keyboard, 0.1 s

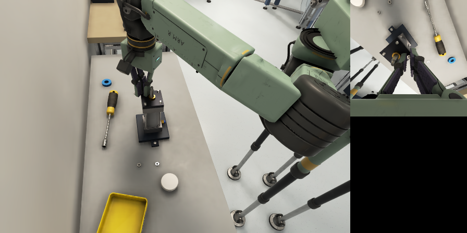R -55 420 430, 0 100 1, -89 -1 45, 7. Base. Camera 584, 6 78 62, 100 -8 0

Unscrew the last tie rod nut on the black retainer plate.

> q13 x1
